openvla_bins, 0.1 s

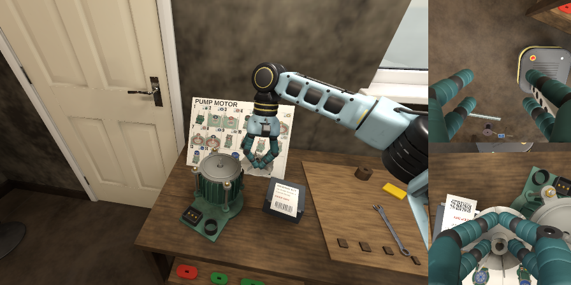R 123 52 523, -4 93 36, -98 -10 15, 0, tips 19 -7 130, 19 6 130, -19 17 131, -19 -17 131. L -437 220 267, 0 81 59, 98 -10 14, 56, tips 19 36 131, 19 -36 131, -19 -37 131, -19 36 131. Base. Head -10 35. Camera 576, 0 -81 -58

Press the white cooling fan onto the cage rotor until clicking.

112 123 130 128 129 128 0 128 128 128 128 128 128 128 128 128 128 128 128 128 128 128 128 128 128 128 128 128 128 128 128 128 128 128 128 128 128 128 128 128 128 128 128
